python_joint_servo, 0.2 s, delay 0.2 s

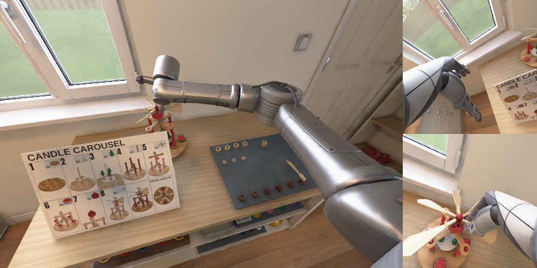R joints 83 28 -70 86 51 -76 87, 760 62 1016, 2 20 -98, 100 -9 1, 0, tips 17 40 134, 17 59 136, 7 48 68, -11 47 60. L joints 63 123 -37 130 100 -71 51, 455 482 1226, 0 -1 -100, -97 -26 0, 104, tips 9 10 133, 25 -112 135, 6 -113 135, -11 -113 131. Torso joints 680. Base. Camera 138 -10 1387, 74 -12 -66, -16 -99 0
right.servo_j([1.456, 0.481, -1.217, 1.508, 0.888, -1.326, 1.523])
right.gripper.move(0.000)
right.move_thumb(0.017, 0.040, 0.134)
right.move_index(0.017, 0.059, 0.136)
right.move_middle(0.007, 0.048, 0.068)
right.move_ring(-0.011, 0.047, 0.060)
left.servo_j([1.098, 2.145, -0.654, 2.261, 1.738, -1.243, 0.898])
left.gripper.move(0.104)
left.move_thumb(0.009, 0.010, 0.133)
left.move_index(0.025, -0.112, 0.135)
left.move_middle(0.006, -0.113, 0.135)
left.move_ring(-0.011, -0.113, 0.131)
torso.move(0.680)
base.move(0.000, 0.000, 0.000)

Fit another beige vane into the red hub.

right.servo_j([1.430, 0.545, -1.183, 1.463, 1.071, -1.031, 1.067])
right.move_thumb(0.016, 0.052, 0.130)
right.move_index(0.019, 0.045, 0.130)
left.servo_j([1.098, 2.145, -0.654, 2.259, 1.739, -1.243, 0.896])
